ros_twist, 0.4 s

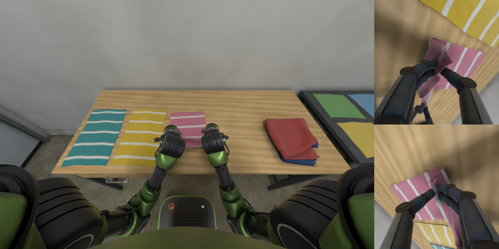R 459 -116 907, 30 0 -95, -93 24 -29, 2, tips 0 -10 146, 12 8 147, -12 9 146. L 438 70 924, 30 0 -95, 92 25 29, 0, tips 0 9 146, 12 -5 147, -12 -8 148. Base. Head 0 54. Camera 104 0 1534, 58 0 -81, 0 -100 0

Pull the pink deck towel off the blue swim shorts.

right_twist: {linear: {x: 0.058, y: 0.002, z: -0.030}, angular: {x: -0.01, y: 0.28, z: 0.00}}
right_gripper: {position: 0.000}
right_thumb: {thumb_x: 0.000, thumb_y: 0.000, thumb_z: 0.000}
right_index: {index_x: 0.000, index_y: 0.000, index_z: 0.000}
right_middle: {middle_x: 0.000, middle_y: 0.000, middle_z: 0.000}
left_twist: {linear: {x: 0.069, y: 0.003, z: -0.035}, angular: {x: 0.01, y: 0.29, z: -0.01}}
left_gripper: {position: 0.000}
left_thumb: {thumb_x: 0.000, thumb_y: 0.000, thumb_z: 0.000}
left_index: {index_x: 0.000, index_y: 0.000, index_z: 0.000}
left_middle: {middle_x: 0.000, middle_y: 0.000, middle_z: 0.000}
cmd_vel: {linear: {x: 0.000, y: 0.000}, angular: {z: 0.000}}
head: {pan: 0.00, tilt: 0.00}
